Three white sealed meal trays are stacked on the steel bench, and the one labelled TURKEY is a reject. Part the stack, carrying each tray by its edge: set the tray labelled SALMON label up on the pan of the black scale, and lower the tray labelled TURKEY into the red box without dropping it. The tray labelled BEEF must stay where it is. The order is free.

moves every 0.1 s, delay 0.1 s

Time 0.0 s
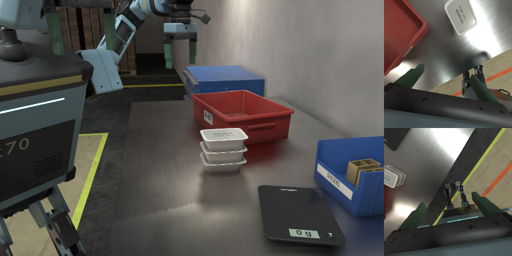C520 R447517406500600500441500419110e395494359 L492537496501600500441500419110e442497553

hold
L503504499498500496500
L507511498496501491500
L512520495493502485500
L517527492490501481500
L521533487488499480500
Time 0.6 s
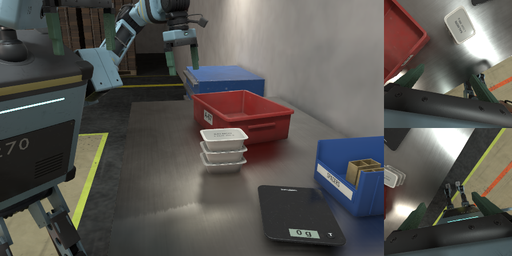C520 R447517406500600500441500419110e395495359 L497545493521597490440505420110e440505560

L523539481486497481500
L523542474486495487500
L522542469487494493500
L521537468488493493500
L519529468489492489500
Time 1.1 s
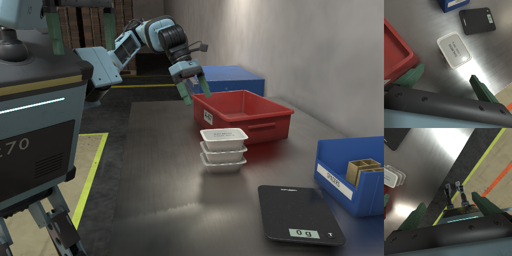C520 R447517406500600500441500419110e395494359 L510566479545584471449498414110e448515563

L513520473492491488500
L507511482496489490500
L505505488499486492500e532517489
L505503491500485493500e533516486
L504503493500486496500e528506481
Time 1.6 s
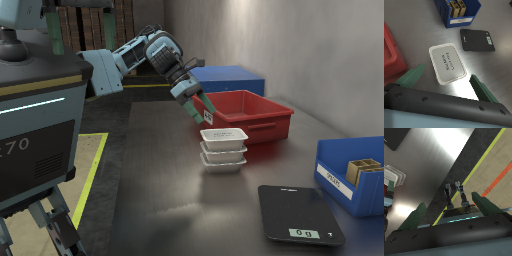C520 R447517406500600500441500419110e395494359 L514572469565572478469499405110e465521556

L501502495501486498500e521488476
L500501495501486499500
L500502493501485500500
L500502493501482502500
L499502493500481503500
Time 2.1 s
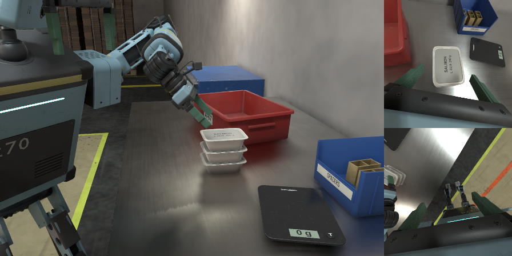C520 R447517406500600500441500419110e395494359 L515573466569572499498500400110e473507539

L498502493500484503500
L498502496500489502500
L499501498
L500500500
L501500501500500500500
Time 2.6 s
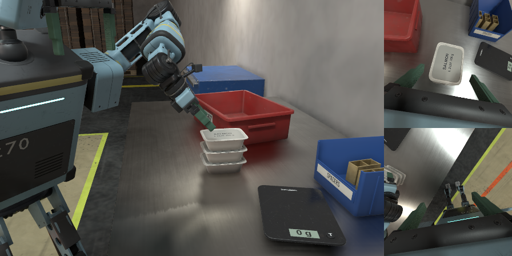C520 R447517406500600500441500419110e395494359 L514574463566574510515500401110e476501528

hold
L501503500
L505511500
L509519500
L511524501
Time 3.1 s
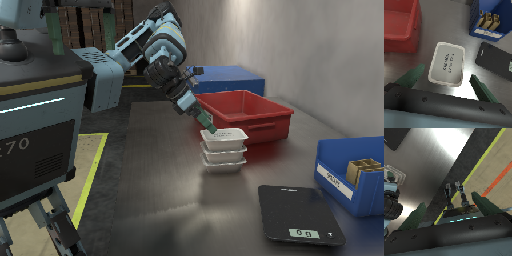C520 R447517406500600500441500419110e395494359 L516579464566574511516500401110e478503526

L510524501
L508521501
L506515501
L503507500
hold
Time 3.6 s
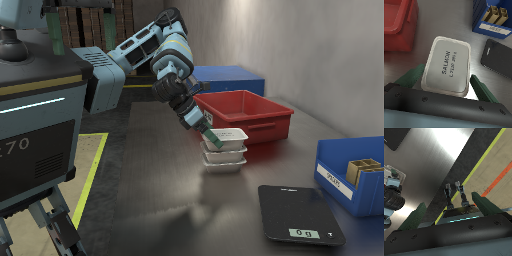C520 R447517406500600500441500419110e395494359 L520588464566574511516500401110e482507524

hold
L500500500500500500475
hold
hold
hold
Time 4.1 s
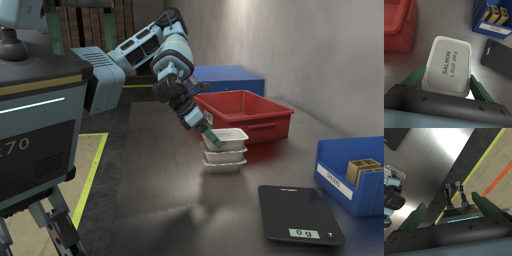C520 R447517406500600500441500419110e395494359 L520588464566574511515500401096e482507524

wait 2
L500488499
L503477496500501500500
L513475482499503500500
L522480467500505500500
L528493458500506499500e514503469
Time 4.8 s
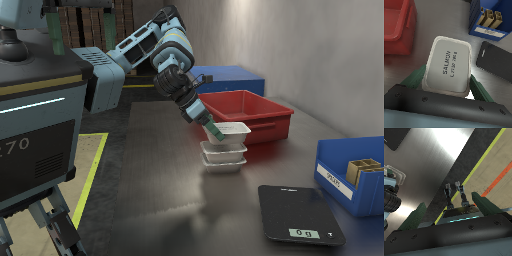C520 R447517406500600500441500419110e395494359 L524580459566575508513500401096e481503520

L531506455500506499500e523518470
L531513456500507499500e526528471
L530514456499507499500e523529470
L530515456499507499500e520530470
L530516455499507499500e519535470
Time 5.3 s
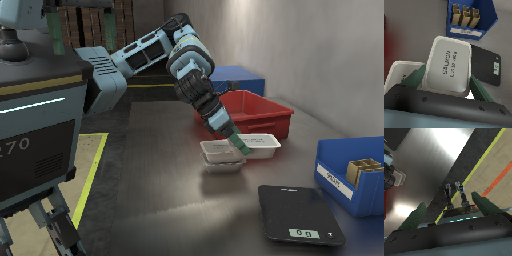C520 R447517406500600500441500419110e395494359 L541584435567575501501500400096e493516503

L530517455499507499500e516535469
L530518457499507500500e511530467
L527520460499506499500
L499499500500500500500
hold
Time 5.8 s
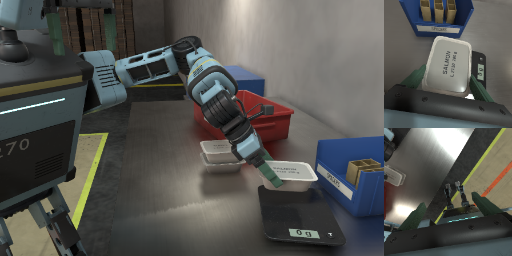C520 R447517406500600500441500419110e395495359 L555594414566575494491500400096e498528490

hold
L500501501
hold
hold
L501499500500502499500
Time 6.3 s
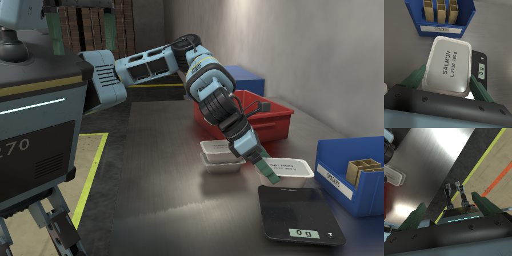C520 R447517405500600500441500419110e395495359 L553591418566575495492500400096e498527492

L504500497500506499500
L508503493500510499500
L510504491500513499500
L510504490499514499500
L510505490499515499500
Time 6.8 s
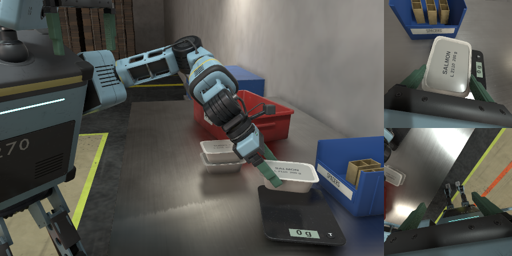C520 R447517406500600500441500419110e395495359 L556593415565575484476500403096e498529494

L510509490500515499500
L508515491500514500500
L505517494499511500500
L502517497499507499500
L500512499500504499500
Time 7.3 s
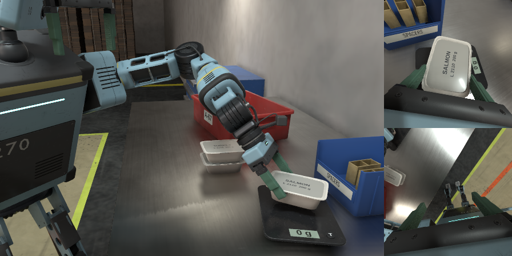C520 R447517406500600500441500419110e395495359 L561600411559574468453500412096e500534495

hold
hold
hold
L500500500
L500502500
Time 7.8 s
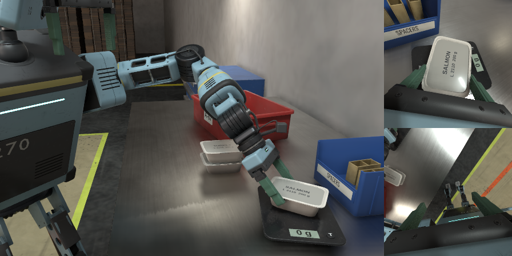C520 R447517406500600500441500419110e395495359 L561602411559574467451500413096e500535495

L500504500
L500504500
L500504500
L500506500
L500499500
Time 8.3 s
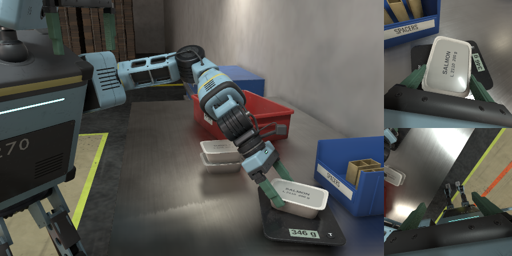C520 R447517406500600500441500419110e395495359 L561604411559574468451501413096e500535494

hold
hold
hold
hold
hold
